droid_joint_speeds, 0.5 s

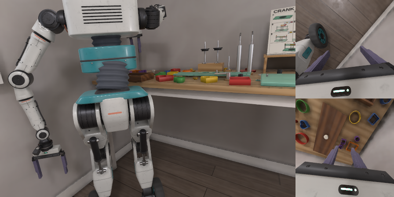R joints 108 28 -103 66 -83 89 -111, 610 -227 1019, 15 -9 -98, 54 84 0, 53. L joints -6 40 -78 49 12 -9 69, 41 401 361, 0 0 -100, 0 100 0, 128. Torso joints 345. Base. Camera -868 -26 988, 95 -17 -26, -20 -98 -7

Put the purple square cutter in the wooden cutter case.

[-0.30, -0.03, -0.16, -0.16, -0.17, -0.34, 0.12, 0.59, -0.01, 0.01, 0.01, 0.02, -0.01, -0.01, 0.00, 0.00, -0.003, 0.000, 0.000, 0.000]
